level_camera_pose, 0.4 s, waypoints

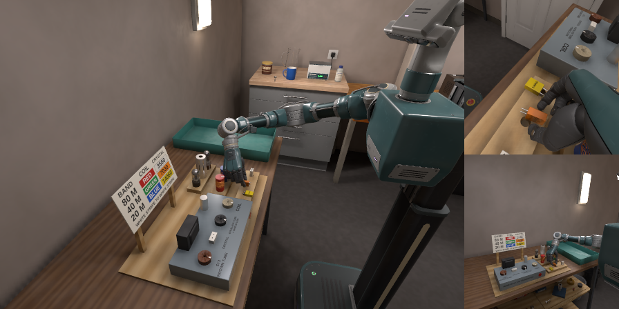R 51 621 775, 36 93 -6, -15 0 -99, 13, tips 15 27 124, 15 66 125, 7 43 74, -9 40 65, -21 39 59. Base. Camera 668, 0 54 84, 100 0 0
R513655444536593494485500401013t500500500i500500500m500500500r500500500l500500500 B500500500

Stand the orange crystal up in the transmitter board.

R513655444536593494485500401005t500505500i500495500
